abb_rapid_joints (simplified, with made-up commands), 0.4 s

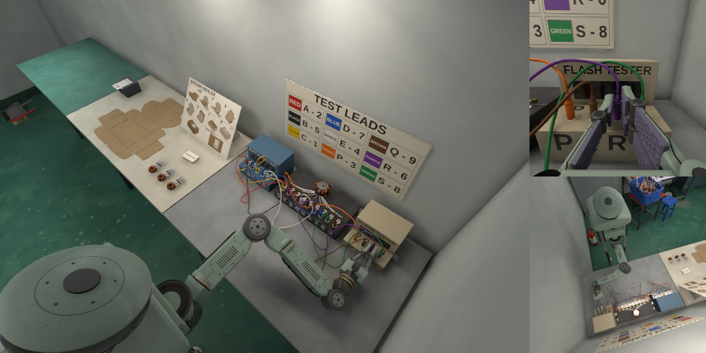R joints -6 101 113 100 -7 -91 65, 859 -325 84, 100 0 1, 0 -100 1, 10. Torso joints 600. Base. Camera 262 -396 1122, 44 46 -77, 69 -73 -4
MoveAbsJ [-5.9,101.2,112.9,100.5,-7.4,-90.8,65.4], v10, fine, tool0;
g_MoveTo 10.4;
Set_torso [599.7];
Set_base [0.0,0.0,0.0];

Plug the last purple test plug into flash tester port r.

MoveAbsJ [-6.3,101.7,112.2,100.7,-9.0,-90.2,66.5], v10, fine, tool0;
g_MoveTo 21.6;
Set_base [-0.1,0.0,0.0];
